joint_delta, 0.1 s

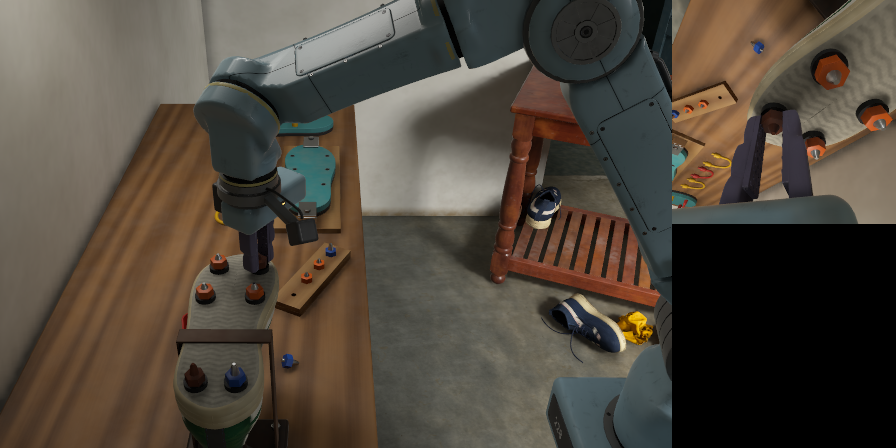R joints 14 27 8 88 -25 76 9, 586 -74 204, 1 0 -100, 57 82 0, 15. Torso joints 423. Camera 491 570 681, 0 -83 -55, -100 0 1

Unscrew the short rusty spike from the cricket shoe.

R536497554510471496262485
